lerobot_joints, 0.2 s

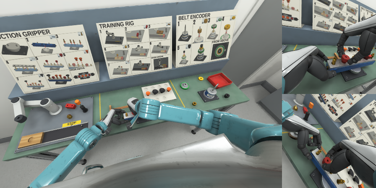R joints 29 25 -64 121 5 -85 54, 367 -46 84, 0 1 -100, 96 27 1, 20, tips 15 29 124, 21 65 125, 4 64 125. L joints 5 28 -45 107 17 -27 68, 367 4 45, 0 -79 -62, -100 -1 0, 17, tips 15 -25 124, 14 -69 125, 6 -45 63. Torso joints 418. Base. Head -14 54. Camera 106 -18 615, 56 -14 -81, -25 -97 0
{"right_j1.pos": 28.9, "right_j2.pos": 25.4, "right_j3.pos": -63.8, "right_j4.pos": 121.5, "right_j5.pos": 5.2, "right_j6.pos": -85.2, "right_j7.pos": 54.3, "right_grip.pos": 21, "right_thumb_x.pos": 15.1, "right_thumb_y.pos": 29.4, "right_thumb_z.pos": 124.0, "right_index_x.pos": 20.8, "right_index_y.pos": 65.2, "right_index_z.pos": 125.1, "right_middle_x.pos": 4.0, "right_middle_y.pos": 64.2, "right_middle_z.pos": 125.0, "left_j1.pos": 4.8, "left_j2.pos": 27.9, "left_j3.pos": -45.3, "left_j4.pos": 106.9, "left_j5.pos": 17.4, "left_j6.pos": -27.2, "left_j7.pos": 68.4, "left_grip.pos": 17, "left_thumb_x.pos": 14.9, "left_thumb_y.pos": -25.4, "left_thumb_z.pos": 123.8, "left_index_x.pos": 14.4, "left_index_y.pos": -69.4, "left_index_z.pos": 125.2, "left_middle_x.pos": 6.4, "left_middle_y.pos": -44.8, "left_middle_z.pos": 62.7, "t1.pos": 418.1, "forward.pos": 0.0, "left.pos": 0.0, "turn_left.pos": 0.0, "pan.pos": -14.3, "tilt.pos": 54.4}

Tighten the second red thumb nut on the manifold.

{"right_j1.pos": 25.3, "right_j2.pos": 15.5, "right_j3.pos": -62.6, "right_j4.pos": 117.2, "right_j5.pos": -8.4, "right_j6.pos": -101.1, "right_j7.pos": 68.8, "right_grip.pos": 5, "right_thumb_x.pos": 17.1, "right_thumb_y.pos": 42.2, "right_thumb_z.pos": 120.6, "right_index_x.pos": 20.8, "right_index_y.pos": 56.1, "right_index_z.pos": 122.6, "right_middle_x.pos": 4.0, "right_middle_y.pos": 60.6, "right_middle_z.pos": 124.0, "left_j1.pos": 4.8, "left_j2.pos": 27.9, "left_j3.pos": -45.4, "left_j4.pos": 106.7, "left_j5.pos": 17.5, "left_j6.pos": -27.1, "left_j7.pos": 68.4, "left_grip.pos": 1, "left_thumb_x.pos": 18.5, "left_thumb_y.pos": -60.5, "left_thumb_z.pos": 109.8, "left_index_x.pos": 21.0, "left_index_y.pos": -33.1, "left_index_z.pos": 109.4, "left_middle_x.pos": 6.4, "left_middle_y.pos": -44.9, "left_middle_z.pos": 62.7, "t1.pos": 418.6, "forward.pos": 0.1, "left.pos": 0.0, "turn_left.pos": 0.0, "pan.pos": -14.4, "tilt.pos": 54.4}
